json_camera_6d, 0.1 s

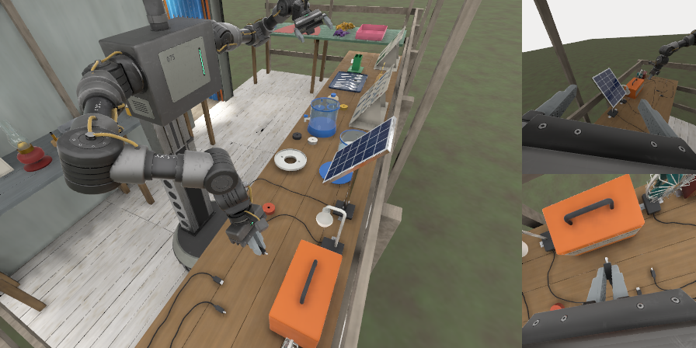R -5 211 699, 34 81 48, -54 59 -60, 12. L 225 -576 994, 21 79 -58, -92 36 15, 110. Camera 1635, -4 -73 -68
{"right": {"position": [-0.005, 0.211, 0.699], "rotation": [0.770, 0.056, -0.636, -0.539, 0.590, -0.601], "gripper": 0.012}, "left": {"position": [0.225, -0.576, 0.994], "rotation": [-0.322, -0.503, -0.802, -0.922, 0.358, 0.145], "gripper": 0.110}}

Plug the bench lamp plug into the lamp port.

{"right": {"position": [-0.014, 0.265, 0.714], "rotation": [0.791, 0.032, -0.611, -0.502, 0.604, -0.619], "gripper": 0.000}, "left": {"position": [0.225, -0.576, 0.994], "rotation": [-0.322, -0.504, -0.802, -0.922, 0.358, 0.145], "gripper": 0.110}}
